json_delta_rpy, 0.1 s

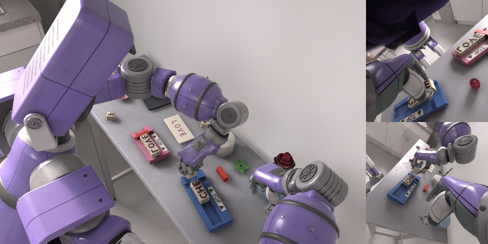R 459 -306 1012, -1 0 -100, 16 99 0, 24, tips 15 20 124, 15 75 125, 6 43 74, -10 40 66. L 405 -96 942, 0 0 -100, 98 -18 0, 12, tips 15 -29 124, 15 -67 125, 6 -45 63, -10 -42 56. Base. Camera 48 -531 1718, 42 56 -72, 81 -59 1

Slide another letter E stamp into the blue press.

{"left": {"position": {"x": 0.8, "y": 0.1, "z": -3.3}, "rotation": {"roll": 0.3, "pitch": 0.6, "yaw": -0.2}, "grip": 0.00}}
